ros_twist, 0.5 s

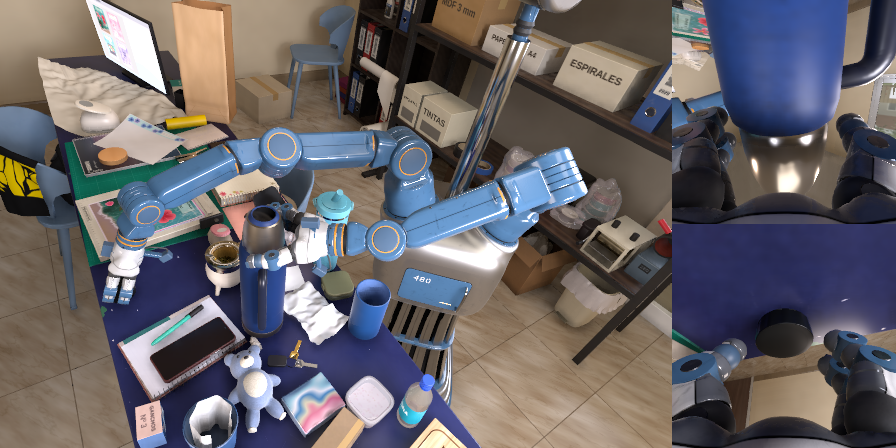R 476 -732 41, 23 -28 -93, 89 45 9, 72, tips 0 -48 116, 15 47 118, -15 47 117. L 455 -392 272, 8 -97 -21, 100 8 0, 102, tips 0 63 117, 15 -63 119, -15 -62 118. Camera 973 -213 800, -75 -9 -66, -22 97 13

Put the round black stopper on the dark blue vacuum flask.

right_twist: {linear: {x: 0.006, y: -0.009, z: -0.028}, angular: {x: 0.00, y: 0.02, z: 0.00}}
right_gripper: {position: 0.071}
right_thumb: {thumb_x: 0.000, thumb_y: 0.000, thumb_z: 0.000}
right_index: {index_x: 0.000, index_y: 0.000, index_z: 0.000}
right_middle: {middle_x: 0.000, middle_y: 0.000, middle_z: 0.000}
left_twist: {linear: {x: 0.003, y: -0.049, z: -0.013}, angular: {x: 0.00, y: 0.00, z: 0.00}}
left_gripper: {position: 0.106}
left_thumb: {thumb_x: 0.000, thumb_y: 0.007, thumb_z: -0.003}
left_index: {index_x: 0.000, index_y: -0.002, index_z: -0.003}
left_middle: {middle_x: 0.000, middle_y: -0.005, middle_z: -0.003}
